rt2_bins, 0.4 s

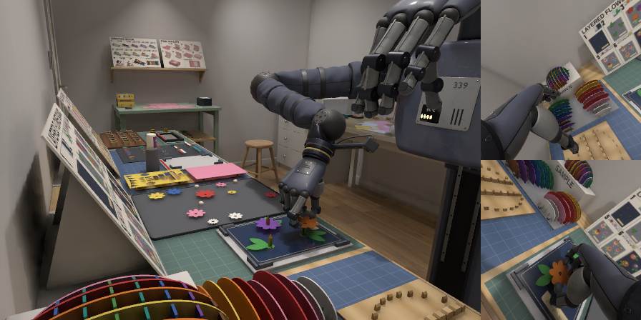R 475 -40 37, 0 0 -100, 93 35 0, 25, tips 16 20 107, 16 75 108, 6 44 67, -10 41 59, -22 40 54. L 563 206 315, 0 0 -100, -100 0 0, 96, tips 15 12 123, 21 -106 124, 4 -106 125, -13 -107 122, -28 -104 102. Base. Camera 896 445 345, -46 -85 -26, -88 48 2

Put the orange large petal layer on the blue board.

0 128 128 120 128 128 128 229 128 128 128 128 128 128 128 128 128 128 128 128 128 128 128 128 128 128 128 128 128 0 128 128 128 128 128 128 128 128 128 128 128 128 128 128 128 128 128 128
